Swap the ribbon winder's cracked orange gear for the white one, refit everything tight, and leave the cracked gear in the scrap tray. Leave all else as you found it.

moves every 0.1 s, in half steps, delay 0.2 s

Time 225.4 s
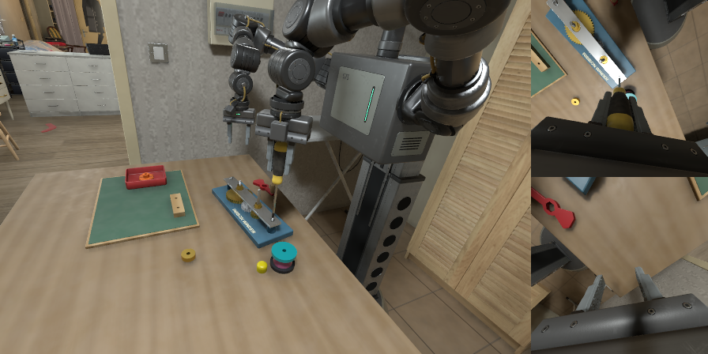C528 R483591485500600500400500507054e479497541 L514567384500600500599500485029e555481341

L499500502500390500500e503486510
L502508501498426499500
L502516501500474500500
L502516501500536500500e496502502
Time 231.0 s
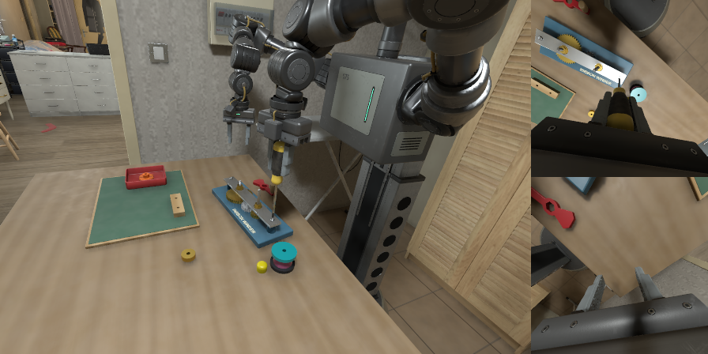C528 R483591485500600500400500507054e479497541 L514567384500600500585500448029e555478342

L502500501500384500500e498506496
L502500501500380500500
L500500500500388500500
L500508500501426498500
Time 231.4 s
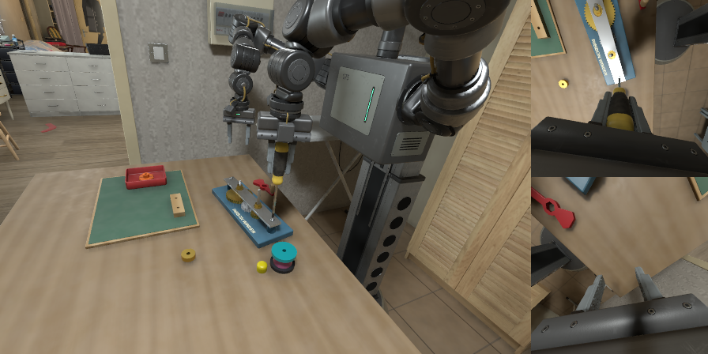C528 R483591485500600500400500507054e479497541 L514567384500600500597500525029e555480341

L500516500501474498500
L500516500500530500500e496502502
L502508501500572500500e499496504
L502508501500596500500e500496503
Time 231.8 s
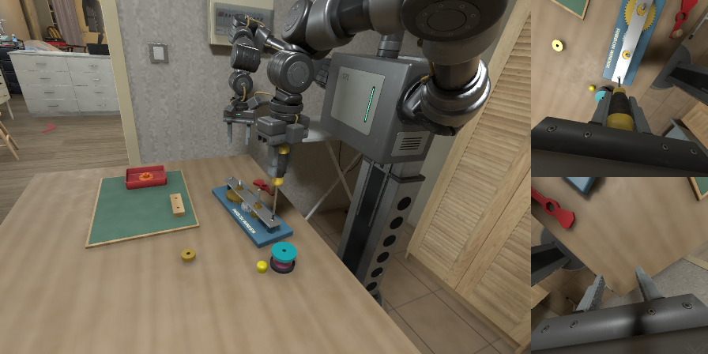C528 R483591485500600500400500507054e479497541 L514569384500600500579500561029e554481341

L500508500500602500500e500498503
L500508500501602498500e502498501
L501508498501602498500e502498501
L500508500501604498500e500498500
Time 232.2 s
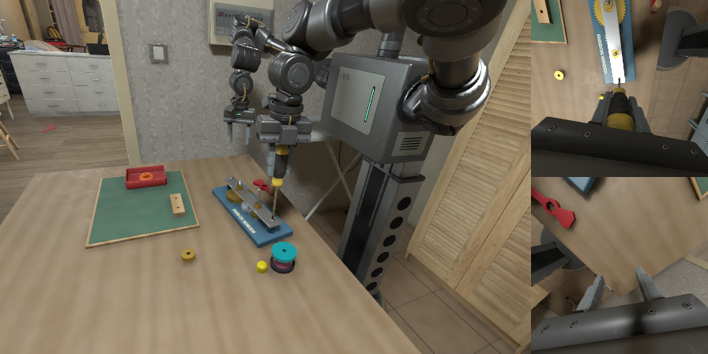C528 R483591486500600500400500507054e479497541 L514569384500600499600500504029e554480342

L500508500501604498500e500498500
L500508500501604498500e499498502
L500508500503600500500e502498501
L500508500503570500500e501500498
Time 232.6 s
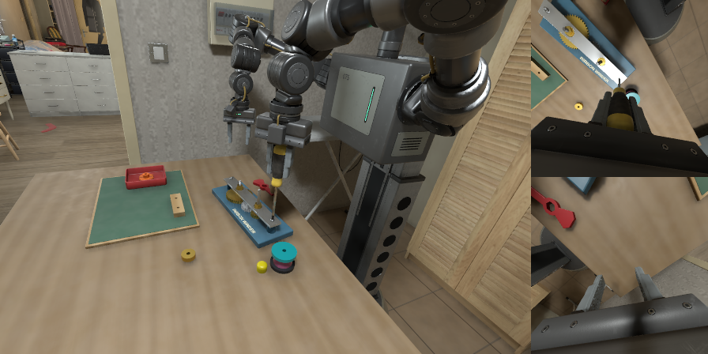C528 R483591486500600500400500507054e479497541 L514569384500600499577500436029e554479342

Le498504499
L502508501500512500500
hold
hold
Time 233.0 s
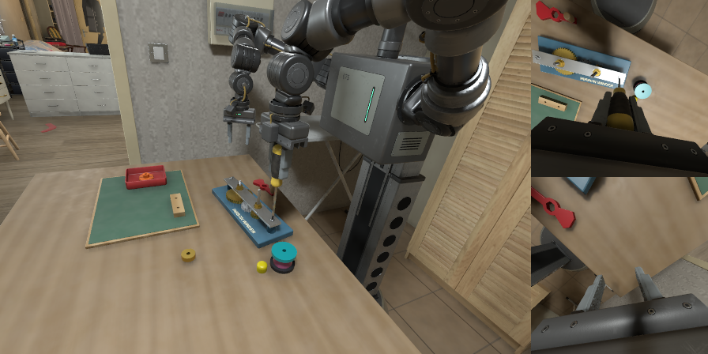C528 R483591486500600500400500507054e479497541 L514569384500600500556500417029e555478343

R495488497479502502500 L500508500501496498500
R487476494457502506496 L500506500501486498500
R482462494431504510500 L502496501501484498500
R480454493419504511494 L502484504
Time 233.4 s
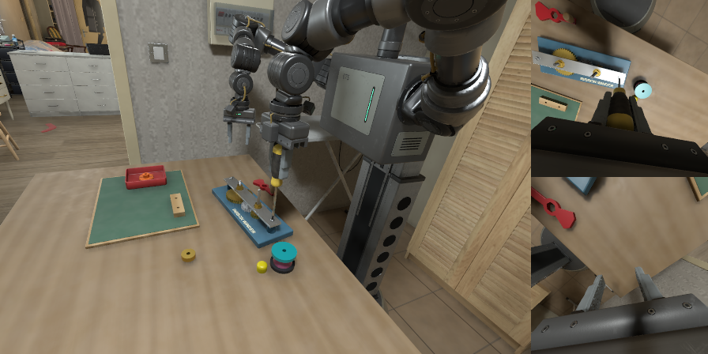C528 R483590485499600492400500508054e481499551 L514569384500600500558500418029e555478342

R480446493411504511500 L500462503
R480440493410504512500 L502444501500500500500
R479436495410504512500e611594638 L499424502500494500500
R480434498411502511500 L493414510500484500500
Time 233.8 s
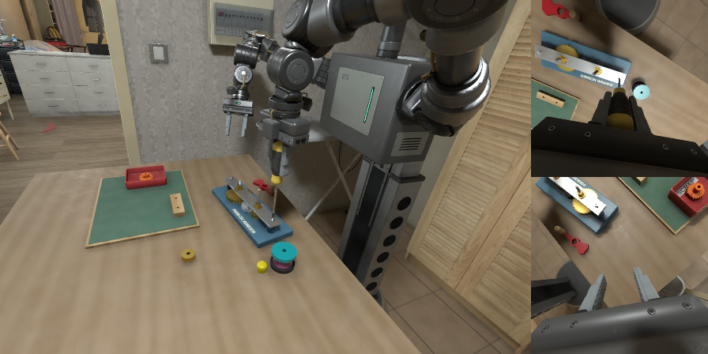C528 R479581483492581442401498511048e496516587 L514565385500600500562500422029e557475343

R477434501410502509500 L476432534500452500500
R479438505413502509497 L461468558498418499500e467484557
R480448508427502509500 L450500577498396499500e444500568
R484462508447502506500 L446518582500388500500e442500574
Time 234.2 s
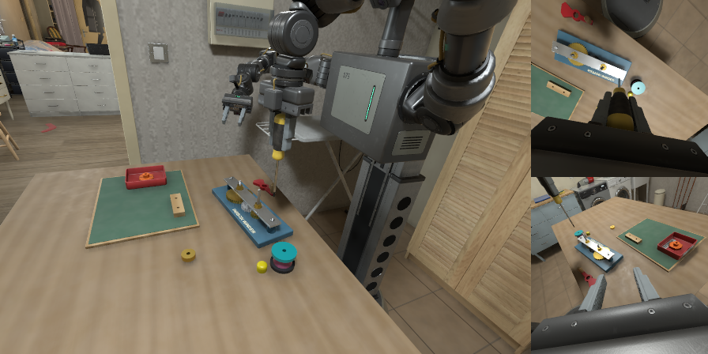C528 R475568483487535407401499514048e513530603 L512551388500600501577500436029e556469350

R493478503470500504500 L446524582500386500500e437508571
L449526579500386500500e437520568
L449526582500382500500e434532568
L446526582499382502500e442528574
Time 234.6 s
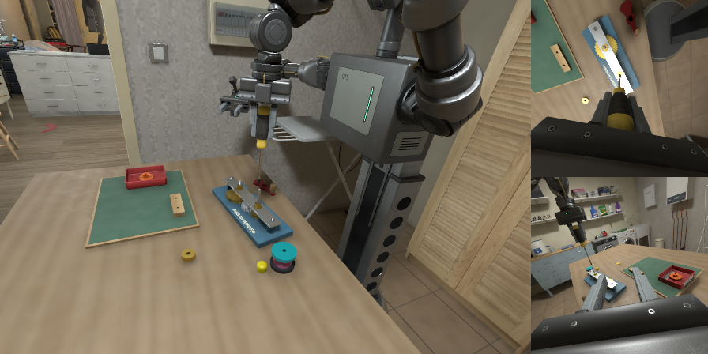C528 R472561484485505401401500515045e514534604 L501554404501600500600499506029e544470364

L445526584499382502500e450522580
L448524583499386502500e452528581
R502500501 L450524580502386501500e453538577
L455524574502396501500e463530577
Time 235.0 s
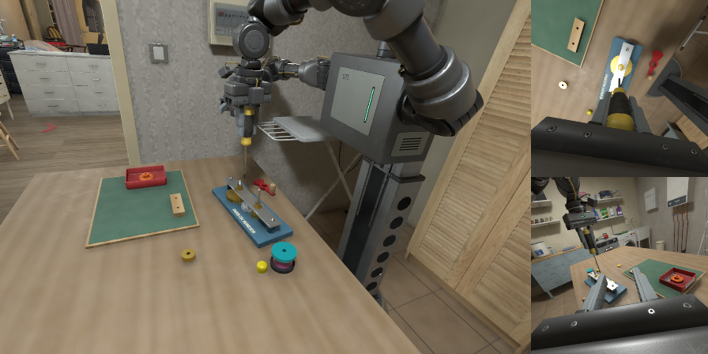C528 R473562484486505401401500514045e514534604 L491559420500600500566500575029e533476380

L466526552500422500500e476522561
L480524532500454500500
L492516514502478501500
hold
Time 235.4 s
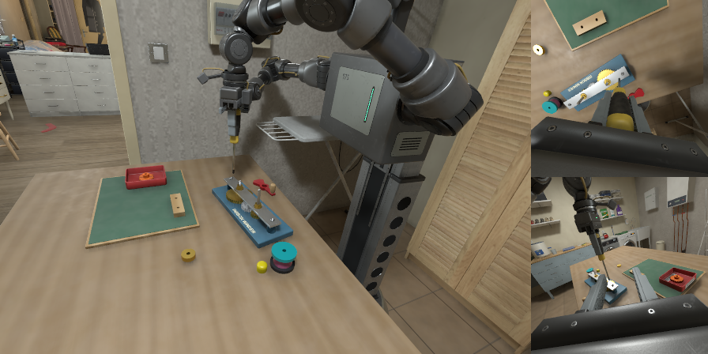C528 R473562484486505401401500514045e514534604 L483564433501600500511500599029e527481392

hold
L501500498
hold
hold
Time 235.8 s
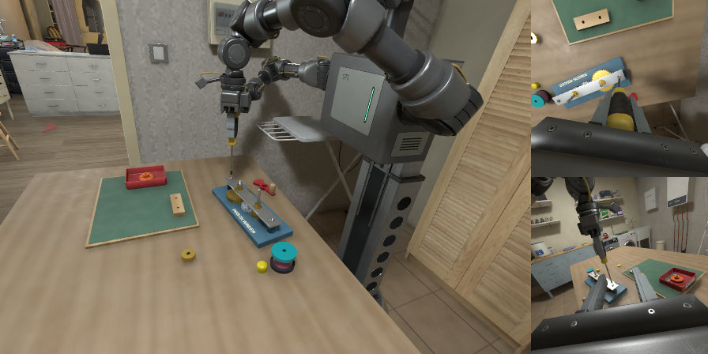C528 R473561484486505401401500514045e514534604 L482565434500600501505499600029e527482392

hold
hold
hold
hold
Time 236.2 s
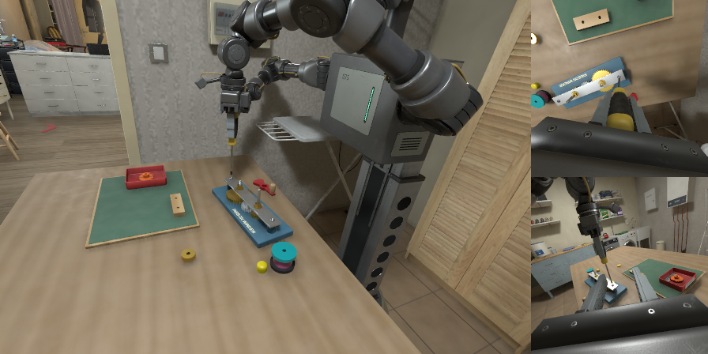C528 R473562484486505401401500514045e514534604 L482565434500600501505499600029e527482392

L500506500
L501514498
L501520498
L501518498499506502500
L500512500499544502500
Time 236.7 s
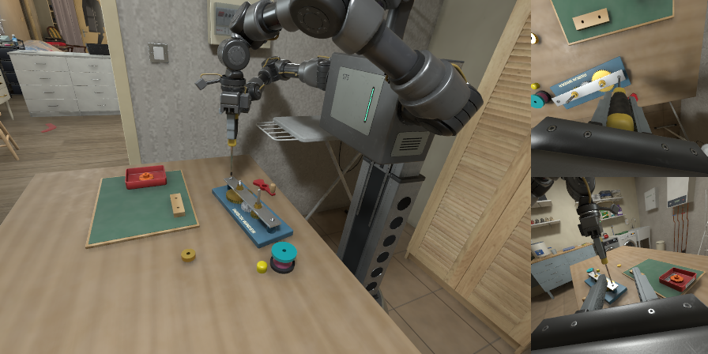C528 R473562484486505401401500514045e514534604 L482567434500600501505499600029e526483391

L501508498500586500500e506484512
L501508498498612499500e511478515
L501508498498620499500e513476516
L501508498498622499500e512478518
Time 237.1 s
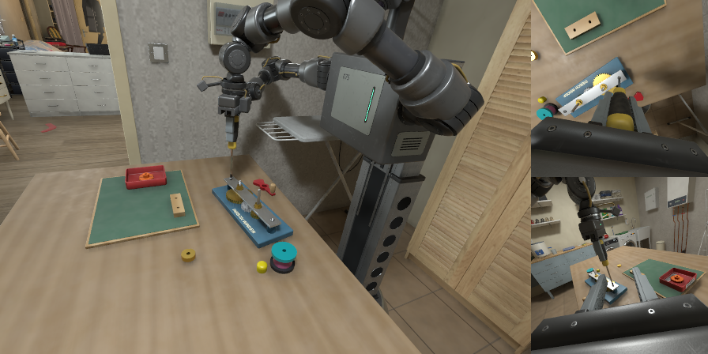C528 R473561484486505401401500514045e514534604 L482568434499600500540500592029e527481392

L501508498498622499500e512478518
L501508498500622500500e510478520
L501508498498620499500e512478521
L498508499498622499500
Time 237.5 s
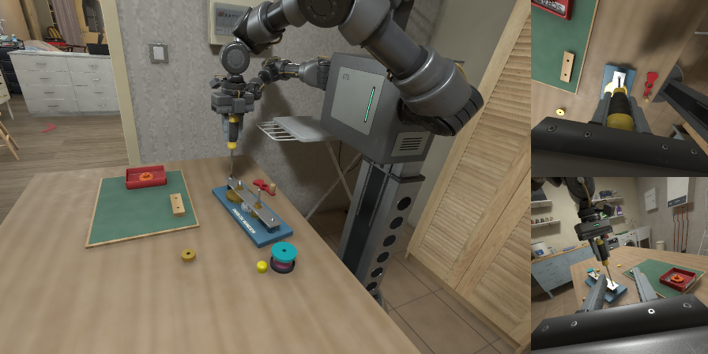C528 R473561484486505401401500514045e514534604 L482568434499600500594500535029e530476396

L500508500498620499500e505494513
L500508497500622500500e499504502
L500508497500620500500e498504499
L500508497501622498500e498502499
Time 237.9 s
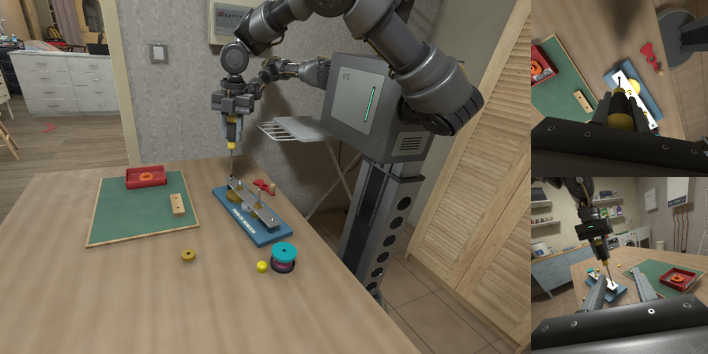C528 R473562484486505401401500514045e514534604 L482568434500600500590500457029e532473398

L498508499500620500500e496504499
L500508500500622500500e497504500
L500508500500622500500e497504500
L500508500500622500500e496506499
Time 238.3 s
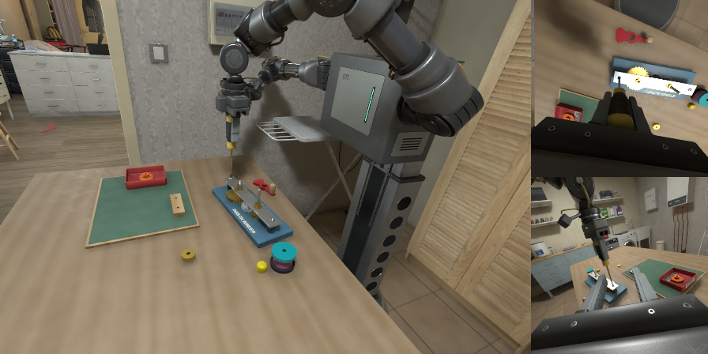C528 R473561484486505401401500514045e514534604 L482568434500600500531500405029e531473398

L500508500500622500500e497504500
L500508497501622498500e497504500
L500508497501620498500e497506498
L500508500500622500500e497504500
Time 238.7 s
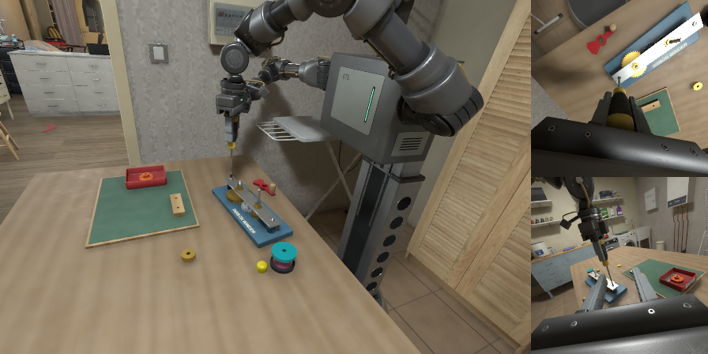C528 R473562484486505401401500514045e514534604 L482568434499600500453499412029e532473398

L500508500498622499500e498502503
L500508500500622500500e494504501
L500508500500622500500e497504500
L501508498500620500500e497504500
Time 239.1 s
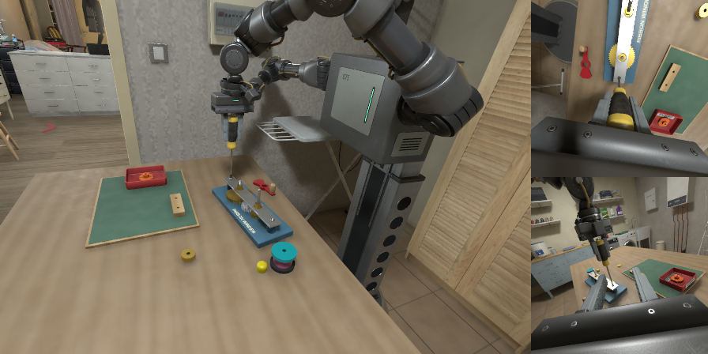C528 R473561484486505401401500514045e514534604 L482568434499600500404499473029e531473398

L501508498500620500500e496506499
L500508500498620499500e499500504
L500508500498616499500e504494515
L501508498498578499500e505492513
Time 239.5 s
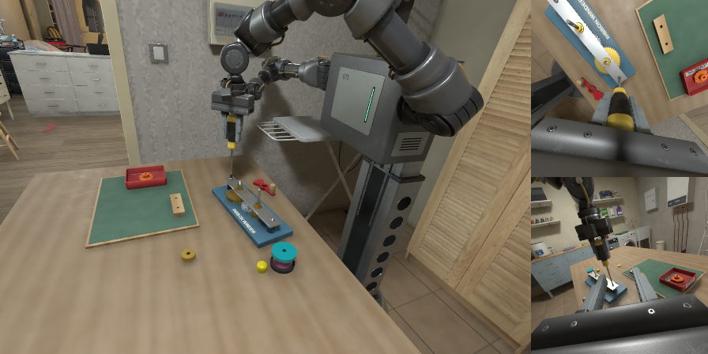C528 R473561484486505401401500514045e514534604 L482568434499600500413499550029e532473398

L501508498500534500500e501498506
hold
hold
L501498498
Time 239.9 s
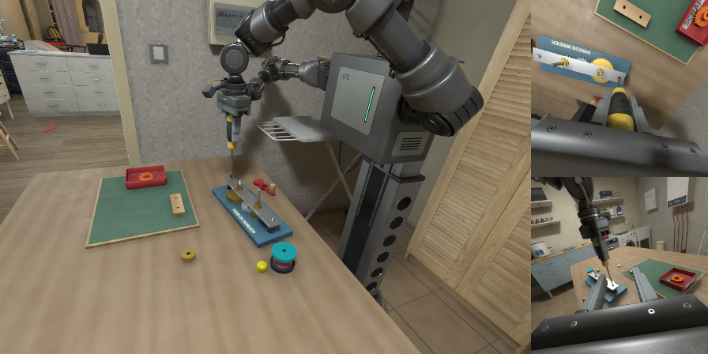C528 R473561484486505401401500514045e514534604 L482568434499600500443500582029e533472400

L500490500500494497500
L500488500500456497500
L500490500498414499500
L501496498500388500500
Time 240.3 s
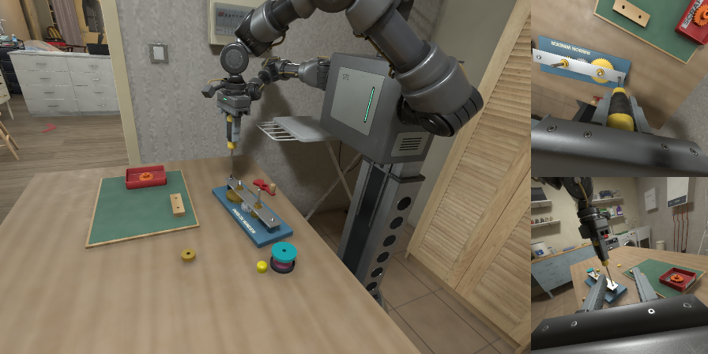C528 R473562484486505401401500514045e514534604 L482567434500600500440500580029e533472400

L501500498500384500500
L500500497500382500500
L500500500500382500500
L500500500499382502500
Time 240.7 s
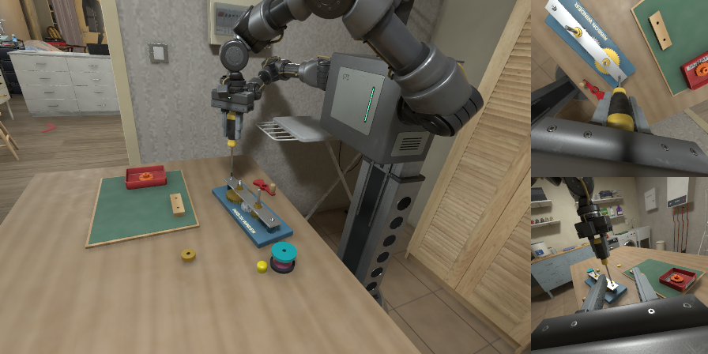C528 R473561484486505401401500514045e514534604 L482567434500600500402500520029e530476396

L500500500499382502500
L501500498500382500500
L501498498500382500500
L501500498500384500500e491516491
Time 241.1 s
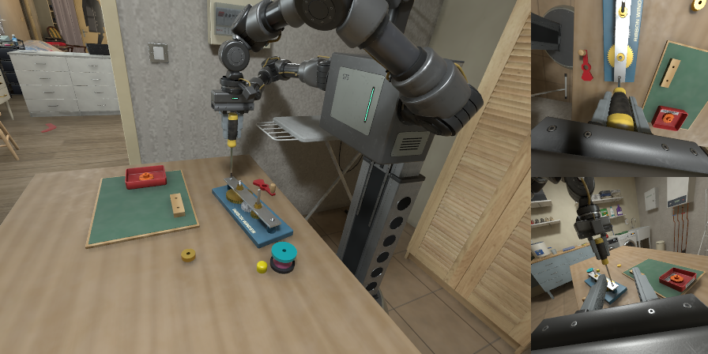C528 R473562484486505401401500514045e514534604 L482567434500600500418500443029e527481392

L500500500500382500500e497506498
L502500501500382500500e502498501
L502498501500382500500e502498501
L502498501500382500500e500496503
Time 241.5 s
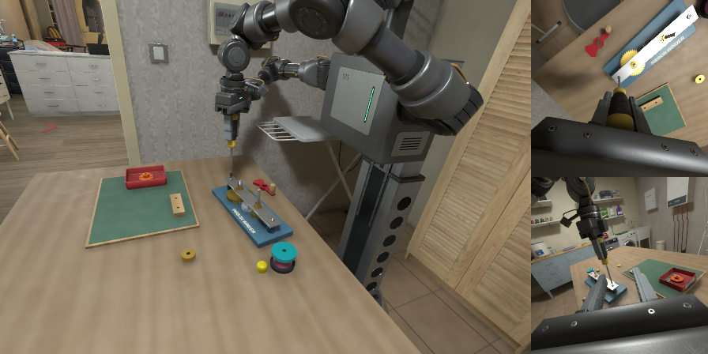C528 R473562484486505401401500514045e514534604 L482567434500600500482500402029e526483391

L500500500500382500500e500500500
L501500498500382500500e502498501
L503500500500382500500e498504499
R500498500 L502498501500382500500e500500500
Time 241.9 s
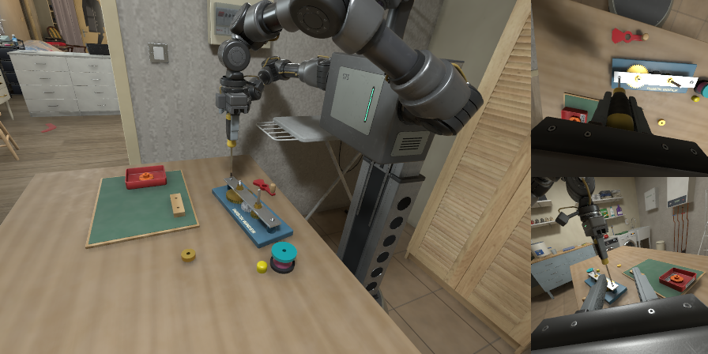C528 R473562484486505401401500514045e514534604 L482567434500600500558500418029e526483391

L502500501500380500500e499500502
L500500500500382500500e500498503
L500500500500382500500e500498503
L500500500500382500500
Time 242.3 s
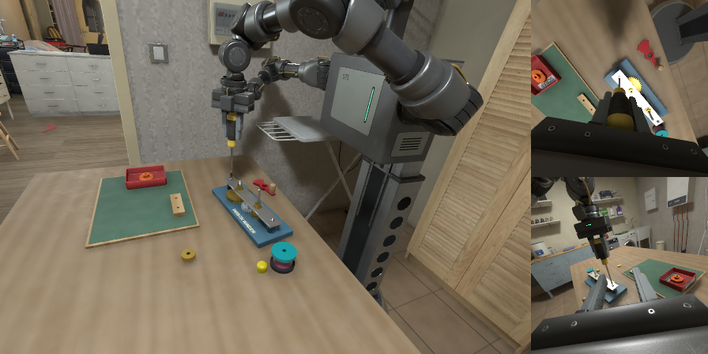C528 R473561484486505401401500514045e514534604 L482567434500600500599500484029e526483391

L500500500500388500500
L500508500501426498500
L500518500500474500500
L501516498500538500500
